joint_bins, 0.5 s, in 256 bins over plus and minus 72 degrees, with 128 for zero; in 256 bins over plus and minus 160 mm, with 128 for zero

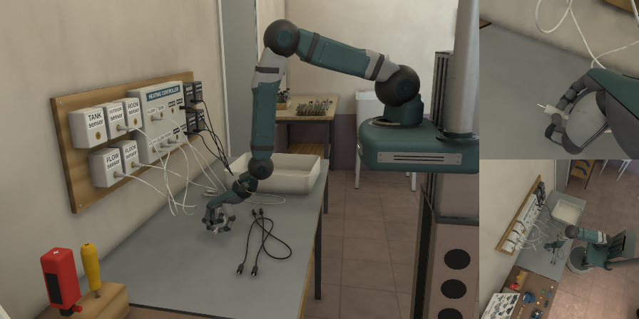R joints -17 60 115 -36 35, 549 185 42, 5 38 -93, 98 -17 -2, 0, tips 18 34 106, 19 56 108, 7 43 64. Torso joints 757. Base. Camera 173 1135 566, 28 -92 -28, -96 -28 -5

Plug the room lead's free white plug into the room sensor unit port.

132 102 128 163 177 1 128 128 128 128 128 128 128 129 128 128 128 128 128
